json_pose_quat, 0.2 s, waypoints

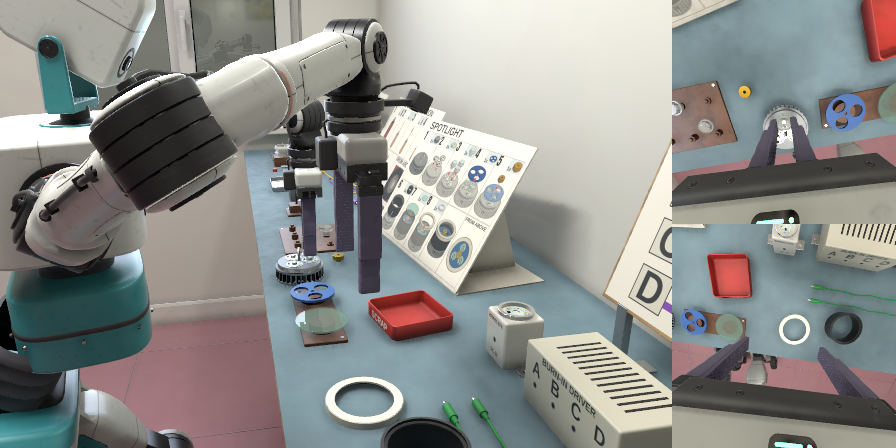R 379 -326 971, 0 0 -100, -20 -98 0, 128. L 456 77 843, 0 0 -100, -26 -97 0, 23. Base. Camera 103 -953 1243, 35 88 -31, 93 -38 -2
{"right": {"position": [0.379, -0.326, 0.971], "rotation": [0.002, -0.995, 0.098, -0.001], "gripper": 0.128}, "left": {"position": [0.456, 0.077, 0.843], "rotation": [0.000, -0.991, 0.131, -0.001], "gripper": 0.023}, "base": [0.000, 0.000, 0.000]}

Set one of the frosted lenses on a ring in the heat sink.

{"right": {"rotation": [0.000, -0.996, 0.093, 0.000]}, "left": {"position": [0.456, 0.077, 0.842], "rotation": [-0.001, -0.992, 0.128, -0.001], "gripper": 0.033}}
